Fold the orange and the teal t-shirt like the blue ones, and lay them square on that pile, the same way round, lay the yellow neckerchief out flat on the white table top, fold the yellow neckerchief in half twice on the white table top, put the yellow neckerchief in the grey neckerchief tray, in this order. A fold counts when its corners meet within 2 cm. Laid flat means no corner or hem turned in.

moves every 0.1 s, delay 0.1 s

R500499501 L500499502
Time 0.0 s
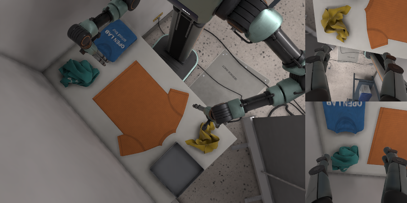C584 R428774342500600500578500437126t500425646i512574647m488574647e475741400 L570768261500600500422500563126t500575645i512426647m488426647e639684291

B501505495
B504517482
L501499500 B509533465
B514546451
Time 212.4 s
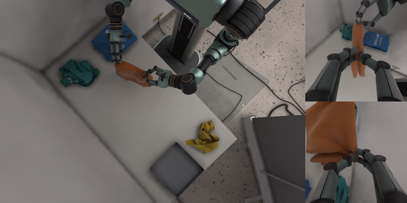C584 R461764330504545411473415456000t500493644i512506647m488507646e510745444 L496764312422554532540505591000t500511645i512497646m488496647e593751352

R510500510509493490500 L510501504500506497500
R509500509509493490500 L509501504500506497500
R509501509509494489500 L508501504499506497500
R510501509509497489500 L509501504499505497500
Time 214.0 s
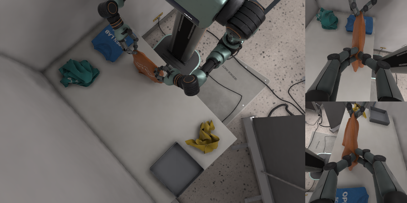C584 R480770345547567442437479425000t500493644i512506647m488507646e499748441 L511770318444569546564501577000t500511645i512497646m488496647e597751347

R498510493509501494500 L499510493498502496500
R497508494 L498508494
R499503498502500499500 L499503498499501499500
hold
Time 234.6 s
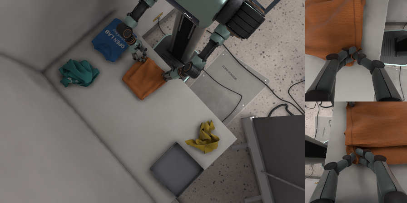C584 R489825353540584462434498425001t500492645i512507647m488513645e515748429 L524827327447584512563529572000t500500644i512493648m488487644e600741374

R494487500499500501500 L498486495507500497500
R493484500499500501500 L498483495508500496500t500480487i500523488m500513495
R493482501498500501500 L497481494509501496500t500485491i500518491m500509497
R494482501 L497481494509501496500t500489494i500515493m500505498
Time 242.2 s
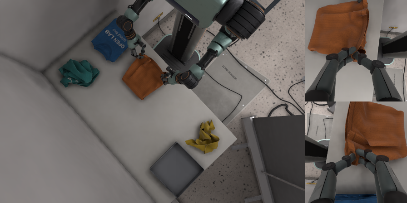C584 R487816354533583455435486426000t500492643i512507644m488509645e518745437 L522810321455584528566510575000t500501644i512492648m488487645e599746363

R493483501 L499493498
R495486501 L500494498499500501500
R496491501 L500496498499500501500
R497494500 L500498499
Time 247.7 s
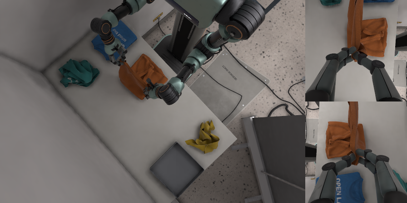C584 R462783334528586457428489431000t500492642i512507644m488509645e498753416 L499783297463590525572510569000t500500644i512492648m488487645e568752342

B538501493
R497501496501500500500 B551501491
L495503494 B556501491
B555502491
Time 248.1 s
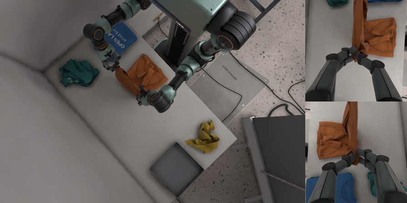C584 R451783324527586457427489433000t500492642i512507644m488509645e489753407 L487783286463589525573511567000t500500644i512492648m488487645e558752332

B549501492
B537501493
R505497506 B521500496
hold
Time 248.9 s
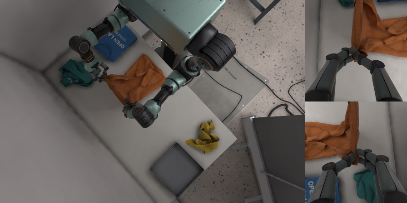C584 R438783312526586456425489434000t500492642i512507644m488509645e476753392 L473783273464589526575511566000t500500644i512492648m488487645e543752315

hold
hold
hold
hold
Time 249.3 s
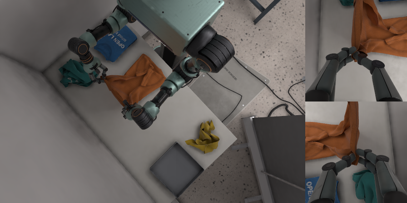C584 R436783311526586456425490434000t500492642i512507644m488509645e476753391 L472784272464590527575510566000t500500644i512492648m488487645e543752315

hold
hold
hold
hold
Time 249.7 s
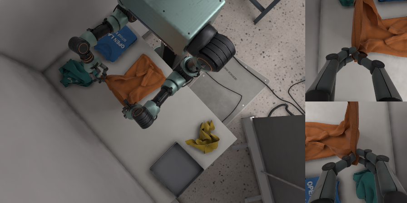C584 R437783312526586456425489434000t500492642i512507644m488509645e476753391 L472783272464590527575510566000t500500644i512492648m488487645e543752315

hold
R500500499 L500500499
R498501497501500500500 L498501497
R494504492502499500500 L495503493500499499500
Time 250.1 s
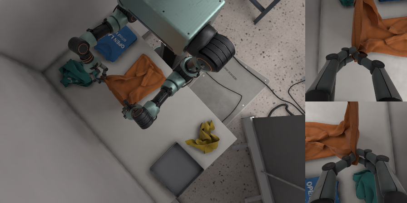C584 R436783311526586456425489434000t500492642i512507644m488509645e476753391 L472784272464590527575510566000t500500644i512492648m488487645e543752314

R490507487502499500500 L492506489500498498500
R487511482503498501500 L489511485500498498500
R485513479503498501500 L487514483500498497500
R484516479504498500500 L486516483500498497500
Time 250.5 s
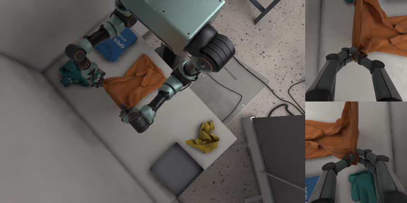C584 R432787305527588460427492432000t500492642i512507644m488509645e472753384 L468788267466590526573508567000t500500644i512492648m488487645e540752310

R484518480504498500500 L486517483500498497500
R484519481504498501500 L486519484500497497500
R485520482503498501500 L486520484500497498500t500486492i500518492m500508497
R485522483503499502500t500521488 L486521485499498498500t500483490i500520490m500510496
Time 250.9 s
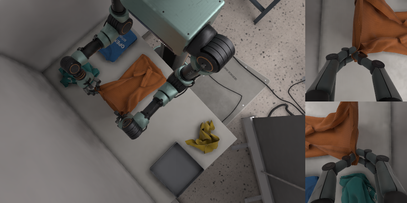C584 R425795296528590466429496430000t500492642i512507644m488508645e464751374 L462795259470592526571504570000t500500644i512492648m488487645e535751302

R485523484502500503500 L486522485497499498500t500481488i500522489m500512495
R487523485502500504500 L487523487496500499500t500478486i500524487m500515494
R488525487502501504500 L488525488496500499500t500476484i500526486m500516493
R488526488502501504500i500483492 L488526489497500499500t500475483i500527485m500517493
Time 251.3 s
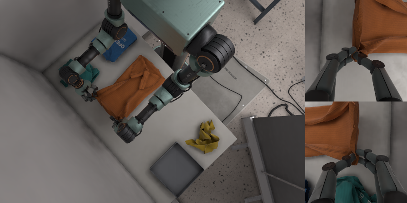C584 R419805289525592470430496429000t500492643i512507644m488508645e458749367 L456805253472593523571504570000t500500644i512493648m488488645e530748296

R489527488501500504500 L488527489497499499500m500517492
R489527489501500504500 L489528489496499499500
R490527490502500504500 L490527490496500499500
R492522492 L491522493497500499500
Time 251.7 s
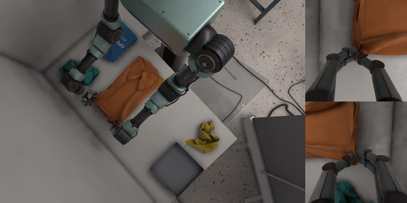C584 R414817284520594472430494429000t500492643i512507644m488508645e453746361 L451817248474595518571506571000t500500644i512493648m488488645e525745291

R495518494501501503500m500481491 L493518494
R497512497 L496512497
R499507499 L499506498499500500500t500477485i500525487m500515494
R499502500t500522487 L500502500t500482489i500521490m500511496
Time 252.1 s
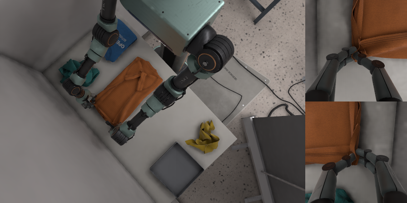C584 R412825282517595474429493429000t500492643i512507644m488508645e450743357 L448825246474595517571506570000t500500644i512493648m488488645e520742286

L500500500499500500500t500488493i500516492m500506498
Lt500489494i500515493m500505498
L501499501
Rt500521488
R500499500t500514492i500490495m500488494 L500499500t500496497i500509495m500503499
R499499499t500500499i500502500m500500499 L499499499t500509500i500497498m500498501
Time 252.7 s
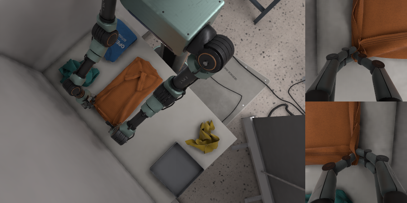C584 R412825282517595473429493430000t500492643i512507644m488508645e449743356 L448825245475595516571507570000t500501644i512493648m488487645e519741285

R498499499t500489503i500511502m500510501 L498499499t500518501i500489498m500494502
R498499499t500487503i500512502m500511501 L499499499t500519502i500488499m500493502
R499498499t500487503i500512502m500511502 L499498499t500515501i500489500
R499498498t500494501i500505501m500505501 L499498498t500506500i500495500
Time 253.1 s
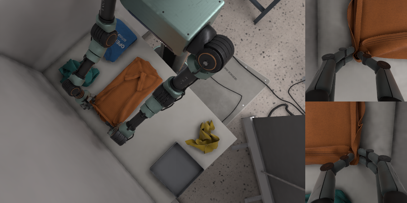C584 R411825281517595473429493430013t500485645i512514646m488515646e448742355 L447825245475595516571507570013t500515645i512486646m488483646e518741284

R499499498 L499498498m500499500
R499499498 L499499498
R499499499t500501500i500499500m500499500 L499499499
R499498499 L499499499
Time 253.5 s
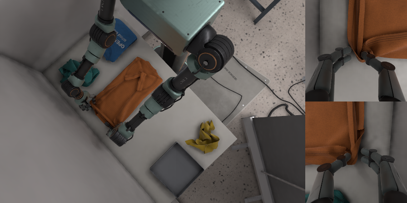C584 R410825280517595473429493430024t500479646i512520647m488520647e447741354 L446825244475595516571507570023t500521645i512481646m488481647e518740283

R499496500 L499496500
R500493501 L500493500
R500488501 L500487501
R501483500 L500482501
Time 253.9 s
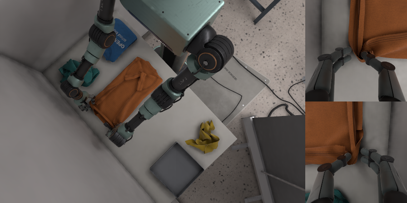C584 R409824280517595473429493430022t500480646i512519647m488519647e446741354 L446824243475595516571507570023t500521645i512481646m488481647e517739283

R503479503498499500500 L502479503500500502500
R506478507496499500500 L506479508501500504500
R512483514495499500500 L511484516501500506500
R519490519494500499500 L516490523501501507500
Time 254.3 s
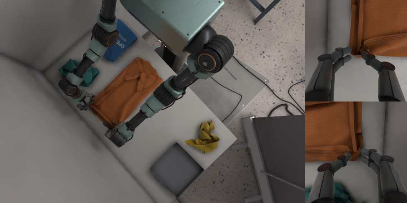C584 R410817280517594471430491429022t500480646i512519647m488519647e450744358 L446817244472595516570509570023t500521645i512481646m488481647e521742287

R522496523494500499500 L518496527502501506500
R521498522495499499500 L518497526501501505500
R518499519497499500500 L514498522501500504500
R515499515498500500500 L512500518501500503500
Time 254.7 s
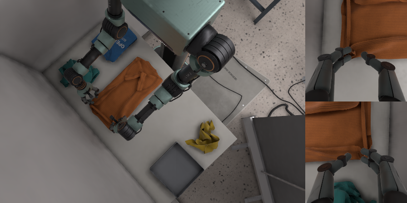C584 R418814289518591464430486430022t500480646i512519647m488519647e460750369 L453814254464592518570514570023t500521645i512481646m488481647e531749298

R510499510498500499500 L508500512
R506500506 L506500507
R503500503
L501499501500500501500
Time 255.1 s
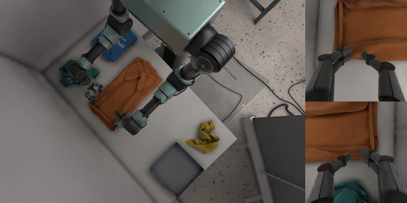C584 R422814293519590461430485430022t500480646i512519647m488519647e464751374 L456814260462591519570515570023t500521645i512481646m488481647e535751304

hold
L501499501
hold
R501502500 L500502501
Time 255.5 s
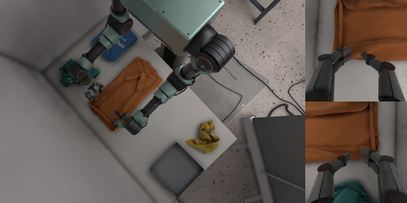C584 R422814293519590461430485430022t500480646i512519647m488519647e465751374 L456814260461590519570516570023t500521645i512481646m488481647e536751304

R501505500 L498505500
R500509498 L497509500
R500512497499500500500 L496512499
R501515497 L495515499500501501500
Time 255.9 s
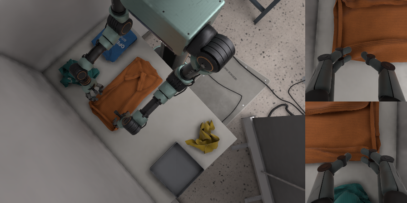C584 R422817292519590461430485430022t500480646i512519647m488519647e464751374 L455817260461590519570516570023t500521645i512481646m488481647e535751303

R501515497 L495515499
R501514497499500500500 L495514499
R501514497 L495513499
R501511498 L497511500501500501500
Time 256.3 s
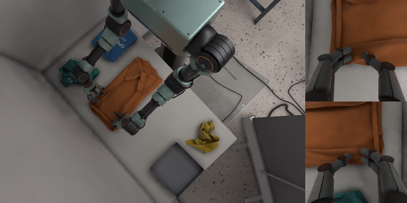C584 R423823291520590460430484430022t500480646i512519647m488519647e463751372 L453823259461590519570516569023t500521645i512481646m488481647e533750300

R500507498 L498507500
hold
R501500500 L500500501
hold
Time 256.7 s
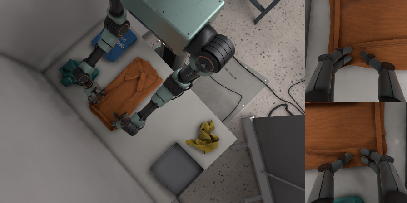C584 R423826290520590460430484430022t500480646i512519647m488519647e461750371 L452826259460589520570516570023t500521645i512481646m488481647e531749298

hold
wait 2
L500500501
R501500500
hold
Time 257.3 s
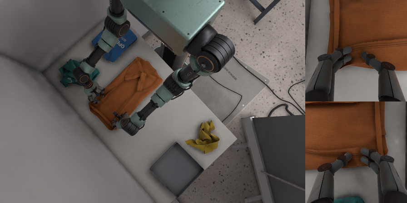C584 R423826290520590460430484430022t500480645i512519647m488519647e461750371 L452826259460589520570516570023t500520645i512481646m488481647e531749298

hold
L500500500
R501501500 Lt500499501
hold
hold
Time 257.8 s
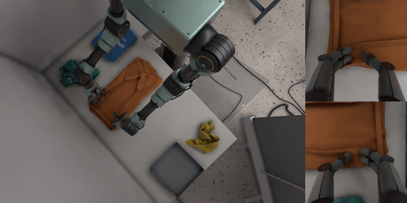C584 R423826290520590460430484430022t500480645i512519647m488519647e461750371 L452826259460589520570516570022t500520646i512481646m488481647e531749298

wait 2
Rt500504500i500495500m500495500 Lt500494500i500505500m500505500
hold
Rt500504500i500495500m500495500 L500500501t500494499m500505500
Rt500504500i500494500m500494500 Lt500494499i500505500m500506500
